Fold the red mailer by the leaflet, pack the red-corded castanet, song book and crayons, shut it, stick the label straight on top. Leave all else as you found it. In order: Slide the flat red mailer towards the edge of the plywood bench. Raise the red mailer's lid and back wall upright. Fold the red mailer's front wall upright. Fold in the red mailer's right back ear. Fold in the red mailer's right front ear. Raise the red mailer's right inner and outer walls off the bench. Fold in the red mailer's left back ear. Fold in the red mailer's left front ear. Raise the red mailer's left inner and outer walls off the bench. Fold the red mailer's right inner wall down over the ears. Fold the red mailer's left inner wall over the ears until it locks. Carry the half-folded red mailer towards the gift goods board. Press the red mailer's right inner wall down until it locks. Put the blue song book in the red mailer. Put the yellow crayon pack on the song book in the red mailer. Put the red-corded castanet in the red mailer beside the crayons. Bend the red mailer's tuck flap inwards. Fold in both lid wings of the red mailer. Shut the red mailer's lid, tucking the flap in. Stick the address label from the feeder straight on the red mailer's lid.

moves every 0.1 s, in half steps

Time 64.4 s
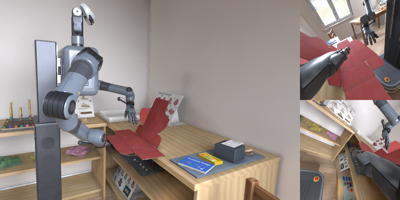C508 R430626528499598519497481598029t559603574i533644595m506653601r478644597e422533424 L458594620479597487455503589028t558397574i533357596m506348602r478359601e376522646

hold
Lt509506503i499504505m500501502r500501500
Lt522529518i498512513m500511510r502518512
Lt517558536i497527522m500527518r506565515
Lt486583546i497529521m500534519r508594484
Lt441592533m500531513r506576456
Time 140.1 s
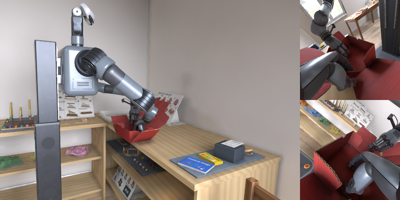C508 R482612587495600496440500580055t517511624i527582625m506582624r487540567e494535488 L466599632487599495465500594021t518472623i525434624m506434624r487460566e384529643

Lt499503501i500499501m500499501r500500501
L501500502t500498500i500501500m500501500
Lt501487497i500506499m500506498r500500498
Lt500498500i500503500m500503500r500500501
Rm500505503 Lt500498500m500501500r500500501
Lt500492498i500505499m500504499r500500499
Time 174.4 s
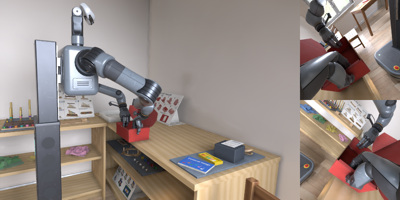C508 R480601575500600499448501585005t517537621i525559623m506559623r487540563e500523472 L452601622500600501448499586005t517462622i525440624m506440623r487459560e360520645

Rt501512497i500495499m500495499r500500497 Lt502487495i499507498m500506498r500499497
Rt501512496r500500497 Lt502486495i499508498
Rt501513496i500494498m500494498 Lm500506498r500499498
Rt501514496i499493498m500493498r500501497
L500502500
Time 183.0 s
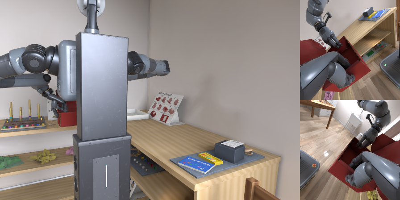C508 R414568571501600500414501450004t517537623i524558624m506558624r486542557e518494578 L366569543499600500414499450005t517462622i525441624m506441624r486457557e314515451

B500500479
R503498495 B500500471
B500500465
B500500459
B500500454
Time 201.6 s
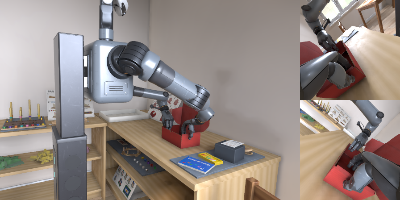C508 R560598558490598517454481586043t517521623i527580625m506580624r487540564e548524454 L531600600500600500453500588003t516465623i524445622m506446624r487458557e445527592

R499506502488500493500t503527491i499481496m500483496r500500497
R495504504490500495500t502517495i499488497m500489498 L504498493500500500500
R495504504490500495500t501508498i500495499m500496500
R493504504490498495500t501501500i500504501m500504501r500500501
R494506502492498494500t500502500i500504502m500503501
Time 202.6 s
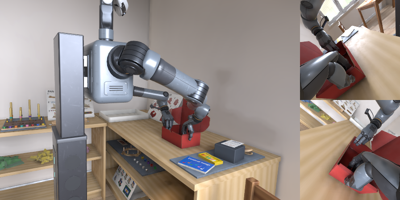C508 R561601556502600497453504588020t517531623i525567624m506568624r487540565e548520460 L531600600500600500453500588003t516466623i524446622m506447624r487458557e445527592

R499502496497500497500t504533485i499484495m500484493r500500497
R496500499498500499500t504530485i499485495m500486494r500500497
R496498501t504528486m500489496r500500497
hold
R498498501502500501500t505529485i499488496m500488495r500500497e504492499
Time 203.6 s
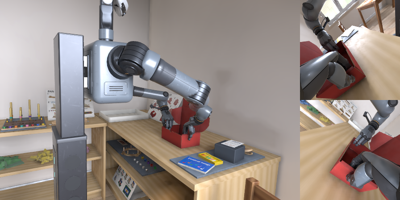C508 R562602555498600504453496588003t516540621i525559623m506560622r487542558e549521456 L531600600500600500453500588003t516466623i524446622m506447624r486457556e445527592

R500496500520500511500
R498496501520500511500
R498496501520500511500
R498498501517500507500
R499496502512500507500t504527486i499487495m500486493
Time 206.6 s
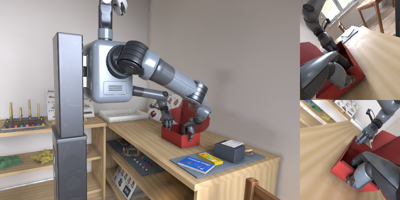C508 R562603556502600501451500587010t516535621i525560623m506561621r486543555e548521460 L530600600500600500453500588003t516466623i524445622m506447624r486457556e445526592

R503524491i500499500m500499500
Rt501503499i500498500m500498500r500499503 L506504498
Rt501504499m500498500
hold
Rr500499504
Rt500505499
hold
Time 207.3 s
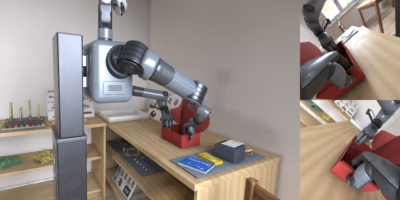C508 R562603556502600501451500587008t516535621i525559623m506560621r486542555e548521459 L530600600500600500453500588003t517466623i524445622m506447624r486457556e445526592

R502526491r500500505 L504504499
hold
Rt501505498 L504504499500498500500
Rt501505498 L502504501t503473489i499511496m500514493
Rt501506498m500499500 L501506502498496501500t501490497i500504499m500505498
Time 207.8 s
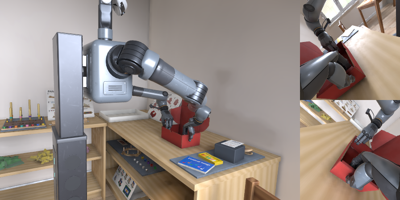C508 R562603556503600502451500587007t516536621i525559623m506560621r486543556e548521459 L530600600500600501452499588003t516466623i524445622m506446624r486457556e444526592

R502526491495500506500t501506498 L499506504498496501500t500501500i500499500m500500499
L499506504t500501500m500499500
Rt501507498r500499504 L499506504500498500500t500501499i500498499m500499499
Rt501507497 L499510504t500502500i500498500m500498500
Rm500498499r500499504 L499514504t500505500i501493501m500493500r500501502
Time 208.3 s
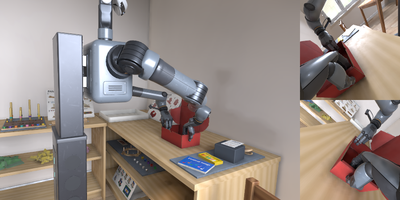C508 R562603556503600502451500587007t516537621i525560623m506560622r486543557e548521459 L530601600501600500450500587010t516469623i525442622m506443625r486457557e443527592

Rt501507497 L501518504i501490502m500490500r500501505
L502522506t501502500i501490502m500490499r500501505
Rt502508497i500499500r500499504 L502524506i500495501m500496500r500501504
L500528506i500500501r500502509
R502526493 L498532507i500503500m500502500r500502510
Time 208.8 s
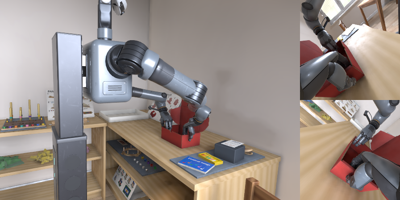C508 R562603556503600502451500587007t516537620i525560623m506560622r486543557e547521460 L530602600503600501450501587022t517472623i525433625m506434625r487459559e443528591

Ri500498499m500497498r500499502 L498534507498498507500r500501511
L498534507m500501500r500500511
Rt501508497m500496498 Lr500500511
Ri500497499 Lr500499512
Rr500498501 L499536504
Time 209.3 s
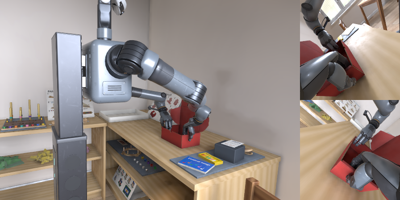C508 R562603556503600502451500587006t516537620i525560623m506560622r487542557e547522460 L530602601504600502450500586020t517472623i525435624m506435624r487461562e442528591

Rm500496498 Lr500498512
R502526493 Lr500497512
Rt502507497i500499499m500497498r500499501 Lr500498512
Rt502507498
R502528493t502506498i500500499m500499499r500499500 Lr500497512
R502530493t502499501i500505501m500503501r500498504
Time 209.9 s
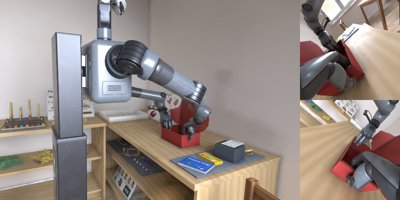C508 R562603556502600501450500587007t517537620i525560622m506560621r487542557e547522460 L530602601505600502450501586020t517472623i525435624m506435624r487461565e442528591

Rt502497502i501506502m500504502r500499506 Lr500496512
Rt502492503i501509502m500508503r500498507
R502532493t500490502m500507502r500498508
R501534496t499491501r500499513 Lr500496511
Rm500503501r500500513
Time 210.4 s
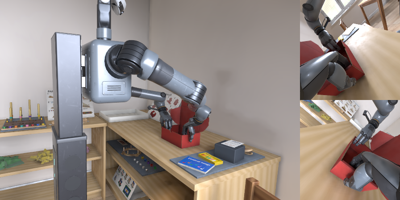C508 R562603555503600502451499587027t518526623i526569624m506569624r487538563e547522460 L529602601505600502449501586020t517472623i525435624m506435624r487461566e442528591

Rt499497500
Rr500503511 L502540499r500496511
Rr500503509
Rr500503509
Rr500504509 L501540502
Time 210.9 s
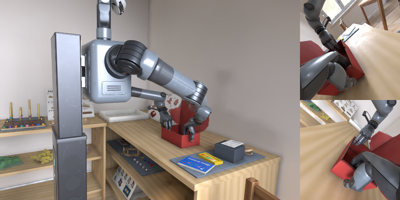C508 R562603555503600504452498588029t517524623i526569624m506570625r487538566e548522458 L529601601505600502449501586020t517472623i525435624m506435624r487461566e442528591

R498536501 L502538499t500501500i500498500m500498500
R499526502r500504509 L502530499r500496511
R495514506492496507500t500499501i500501501m500501500 L502518499t500504500i500496500m500496500
R497500509r500504507 L504504499
R497486509493496504500t500499500i500501500r500503506 L503492497t500504500i500497500m500497500r500496508
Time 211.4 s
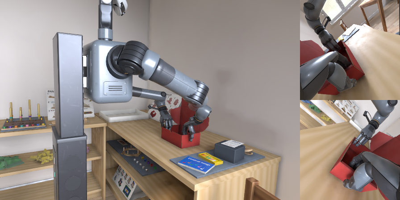C508 R562601556501600502451499587031t517523624i526571625m506571625r487541572e548521458 L529600602502600501449501586028t517475623i526431624m506431625r487459573e441527592

R498476507r500503504 L503484495i500498500m500498500r500496507
R499472504r500500498 L503480495r500498504
R498480501r500498493 L501484498r500501496
R498492499r500497493 L499492498r500503493
Lr500503492
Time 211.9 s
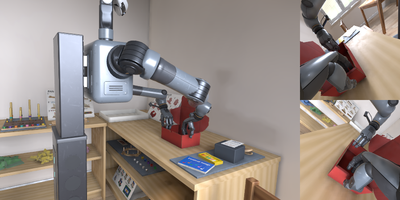C508 R561597556500600500450500586031t517523623i526571625m506571625r487540568e549519458 L530597601500600500450500586031t517477623i526430624m506429625r487458572e441526593

Rr500499498
Rr500500499 Lr500502496
hold
R499502498 L499502498
Lr500500499
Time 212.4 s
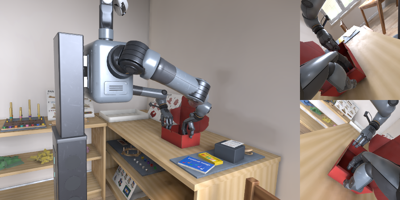C508 R561597556500600500450500586031t517523623i526571625m506571625r487540567e549519458 L530597601500600500450500586031t517477623i526430624m506429625r487460567e441526593

hold
hold
R500492500t500499500i500501500m500501500e506490500 L500488500t500501500i500499500m500499500
R499480498t500497500i500503500m500503500 L496472501t500504500i500496500m500497500
R499466498t500496500i500504500m500504500 L492454502500498500500m500497500
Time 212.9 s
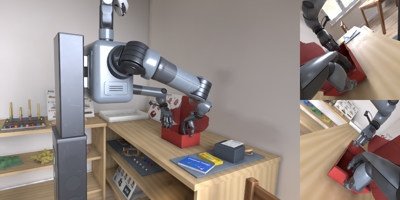C508 R562594556500600500450500587035t517521623i526572625m506572625r487540567e550517458 L529593601500600500450500586035t517479623i526427624m506428625r487460567e440525594

R500458494t500497500i500502500m500502500 L483446507500496500500m500497500e470472517
R507454481500506500500t500496500i500504500m500504500 L461448516500492500500t500503500i500498500m500497500
R512460465501512502500i500502500m500502500 L437454527500486500500i500498500m500497500
R519470440501524502500t500495500i500505500m500505500 L421460534498482501500t500503500i500497500
R524476420500532500500t500498500i500502500m500502500 L412464539498480501500t500503500m500498500
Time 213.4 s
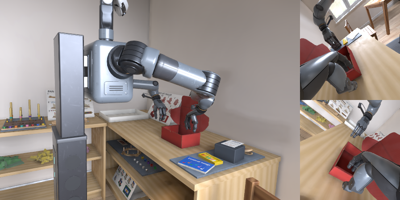C508 R564585549500600500458500591043t517517623i526577625m506577625r487540567e555511446 L517581607500600500441500581042t517482623i526424624m506424625r487460567e424517598

R523484424500528500500t500496500i500504500m500504500 L408466540500478500500i500498500m500498500
R517492445501520502500e506480442 L410466540500478500500t500503500i500498500m500497500
R508496472499510502500 L410466542498478501500i500497500
L414470540498480501500t500502500m500498500e434430490
L433476533498484501500e451436490
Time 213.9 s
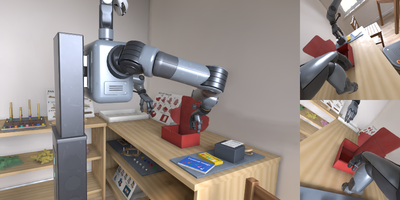C508 R568582537500600500473500596051t517513623i527580625m506581625r487540567e557507432 L491571618500600500425500567049t517486623i527420624m506420625r487460567e402501597

L452482521500490500500m500499500
L476490509
L492496502501498502500
hold
hold
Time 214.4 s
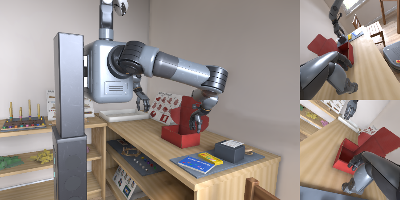C508 R568582537499600500473500596051t517513623i527580625m506581625r487540567e557507432 L486569620500600500423500564050t517486623i527420624m506420625r487460567e398494596

hold
hold
Rt500498501i500503500
Rt500487501i502516498m500509499r500500505
Rt500470496i503528494m500525496r500510528
Rt500460488i504537488m500536491r497548547
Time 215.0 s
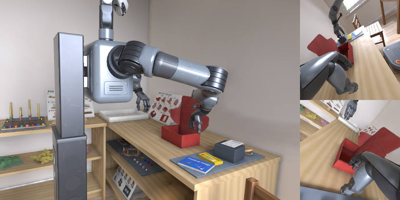C508 R568582537500600500473500596076t517500624i528595623m506590624r487540575e557507432 L486569620500600500423499564050t517486623i527420624m506420625r487460567e398494596

Rt501465485i504533485m500540485r494575536 L500500500
Rt500477486i503523487m500527487r493575511
Ri501511492m500514491
Rm500505496
Rt500496496m500502498r499511494
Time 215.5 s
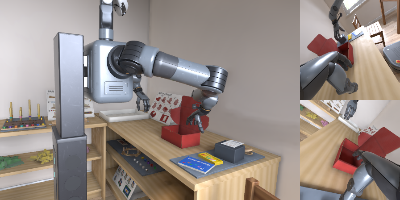C508 R568582537500600500473500596096t517465609i532629607m506629609r480622609e557507432 L487569620500600500423500564050t517486623i527420624m506420625r487460567e398494596

Rr499507496
Rt500499498
hold
R500502492500506500500t500501500i500499500m500499500r500499501
R497504476499514498500t500504503i500498502m500498501
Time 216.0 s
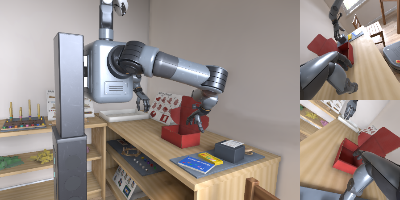C508 R568582537500600500475500597096t517464607i532629606m506631608r480630604e557507431 L486569620500600500423500564050t517486623i527420624m506420625r487460567e398494596

R490508453499526498500i499496504m500496504r500496504
R484514425502542499500t500506505i500496503m500498502
R479520404502554501500t500501501i500499501m500500501r500499501
R476518392501560502500t500503504i499495504m500495504r501495504
R473520389500564500500t500504504i500497503m500495504r501495504
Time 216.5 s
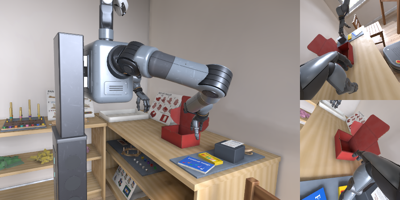C508 R564585516500600500515500599096t517468611i531626610m506628611r480626608e551508408 L487569620500600500423500564050t517486623i527420624m506420625r487460567e398494596

R475522390500564500500t500505505i499496504m500495504
R478526398500560500500t500504503i499495504m500495504r501495504
R482534413499552498500t500503502i499495504m500495504r501495504
R487538437499536498500i499494504m500495504r501495504
R493536462500520500500m500496503
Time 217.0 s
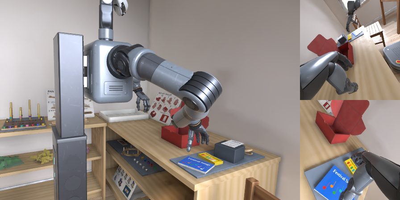C508 R559591493501600501559499581096t517474616i530619616m506620617r481619614e535515387 L486569620500600500423500564050t517486623i527420624m506420625r487460567e398494596

R499528484500510500500t500502500
R501514496
R499504498i500498501m500499500
Ri500499500
Rt500501500i500501500
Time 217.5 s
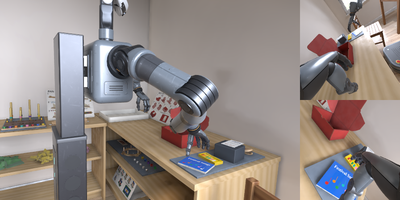C508 R558596490501600501564498577096t517477617i530614618m506616619r481616616e533517386 L486569620500600500423500564050t517486623i527420624m506420625r487460567e398494596

R500506500t500502501i500500501r500499500
R499518502t499505502i500498501m500499500
R497534505t499501500i500498501m500501500r500498501
R496550507t500504501i500497501m500499500
R496552507t500499500i500501500m500501500
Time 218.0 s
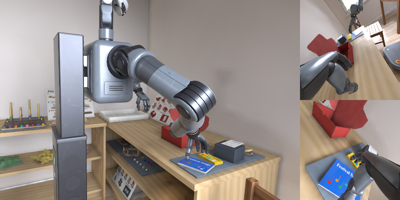C508 R558603491501600501564499577096t517480618i530613619m506616619r481615617e532522388 L486569620500600500423499564050t517486623i527420624m506420625r487460567e398494596

R497546505t500503501i500498501m500499500
R499534502t500506502i500496501m500499500
R500522500t500499500i500499500m500498502 L500500500
R500512500i500502499
Ri500503499m500499501
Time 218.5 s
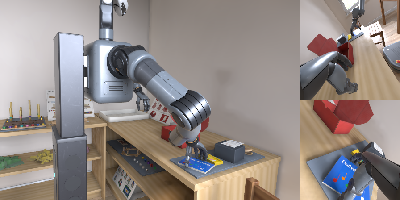C508 R557611492501600501564499577096t517482619i530612620m506614621r481614617e530528390 L487569620500600500423499564050t517486623i527420624m506420625r487460567e398494596

hold
Rt500502501i500499501m500497501r500498501
Ri500499500m500499500r500496502
Rt500507502i500498501m500499501
Rt500501501
Rt500503501i500499501
Rt500505501i500497501m500498500
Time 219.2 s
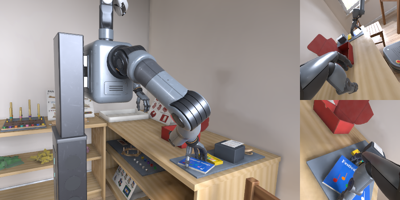C508 R557611492501600501564499577096t517485620i530611620m506612622r482610619e530528390 L487569620500600500423500564050t517486623i527420624m506420625r487460567e398494596

Rt500502501i500497502m500496502r500498502
Rt500501501i500496502m500496502r500497502
Rt500495499i500497502m500497503
Rt500501500i500499500m500499500
Rt500507502i500497501m500498500
Rt500512503i500495501m500496500
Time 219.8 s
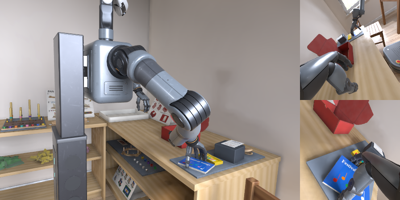C508 R558611492501600501564498577096t517487621i529607623m506610623r482608621e530528390 L486569620500600500423500564050t517486623i527420624m506420625r487460567e398494596

Rt500510503r500496500
hold
Ri500495502r500498501
Rt501511504i499492504m500494502r500497501
hold
R494502502500498500500t501509503i500494503r500499500
R487504504500494500500t501510503i500494502m500496501r500499500
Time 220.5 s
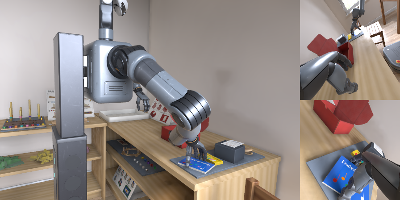C508 R557611492501600501564498577096t517488622i529606624m506606624r482606621e530528390 L486569620500600500423500564050t517486623i527420624m506420625r487460567e398494596

R472504511500488500500t501512503i499492502r500498501
R461504516500482500500t501510503i500494502m500497500
R454506520500480500500t501508502i500496501m500498500r500499500
R452506521498478501500t502509503
R448504522499478502500t503511503i500496501
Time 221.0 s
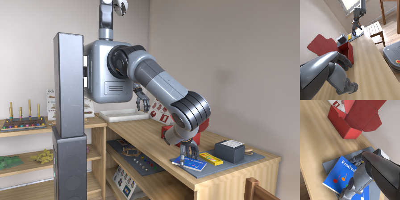C508 R548611496502600501551498586096t515487622i529604624m506606624r482605621e531529392 L486569620500600500423500564050t517486623i527420624m506420625r487460567e398494596

R448504522501478502500t503513504i500495502m500497501r500498500
R448506522501476502500t503514504e510502514
R448506522499476502500t503513504e513502517
R452506521498478501500r500498501e511504516
R453506518500480500500t502511503i500495502
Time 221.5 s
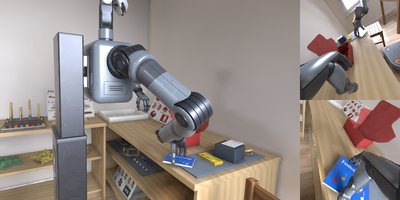C508 R536611502502600501533499594096t517488622i529605624m506606625r482604621e533529395 L486569620500600500423499564050t517486623i527420624m506420625r487460567e398494596

R462506513501484502500t502509502m500498500
R474506510499490502500t502508502i500496501r500498500
R485506505499494502500t502511503i500495502
Rt502511503
Rt502509503i500497501r500498501
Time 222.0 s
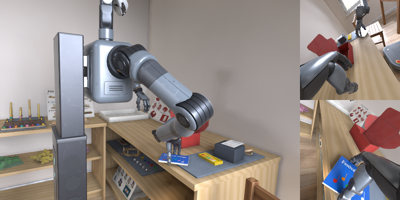C508 R531611504501600501525499597096t517487622i529605624m506606624r482604621e534530397 L487569620500600500423499564050t517486623i527420624m506420625r487460567e398494596

Rt502509503
hold
Rt501504501i500498500m500499500r500499500
Rt500499500i500501500m500501500r500500499
Rr500501500
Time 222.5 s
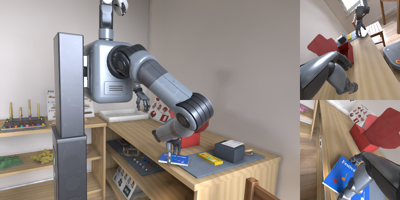C508 R531611504501600501524499597096t516486622i529606623m506606624r482605620e534530397 L487569620500600500423499564050t517486623i527420624m506420625r487460567e398494596

hold
Rt500499499i500501500m500501500r500501500
Rt500497498i500503498m500504499r500503500
hold
Rt500498499i500502498
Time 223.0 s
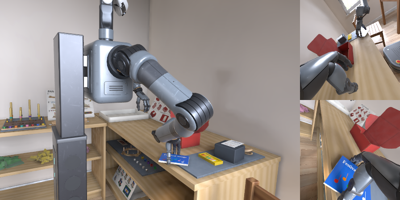C508 R530611504500600501524499597096t516484620i529607623m506610624r482609620e534530397 L486569620500600500423500564050t517486623i527420624m506420625r487460567e398494596

Rt501500500i500503497
Rt501500500i501506496m500501499r500501499
Rt500497498i501507494m500505497r499506496
Rt500496498i501505497m500504497
Ri500502500
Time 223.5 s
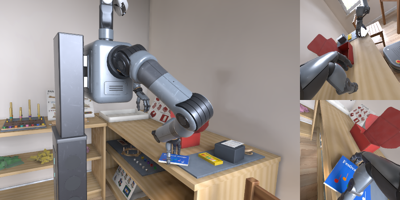C508 R530611504500600501524499597096t517482619i530613618m506613622r481612618e534530397 L486569620500600500423499564050t517486623i527420624m506420625r487460567e398494596

Rr500501499
R500502500i500499501
R502506499
R502510499
R502512499500502500500
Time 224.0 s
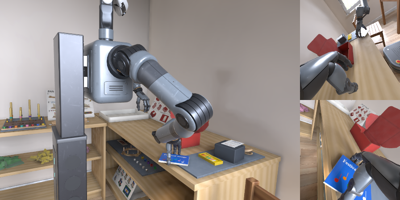C508 R530613504501600501524499597096t517480618i530614619m506615620r481614616e534531397 L487569620500600500423500564050t517486623i527420624m506420625r487460567e398494596

R502512499
R501508498
R501504498
hold
hold
